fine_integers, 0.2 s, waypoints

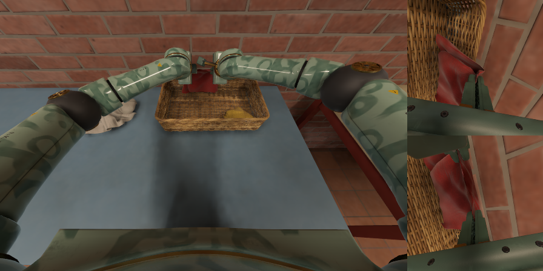R 755 -41 146, 79 22 -57, 58 1 82, 3. L 752 65 148, 81 -8 -58, 58 0 81, 3. Base. Head 0 56. Camera 165 0 496, 56 0 -83, 0 -100 0
75477,-4140,14592,15899,18042,10633,288,75154,6499,14783,16659,15916,7736,301,0,0,0,14,9776

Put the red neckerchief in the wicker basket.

73851,-4133,13048,16715,18633,9992,0,73521,6502,13167,17199,16560,7005,117,-2,1,0,17,9773
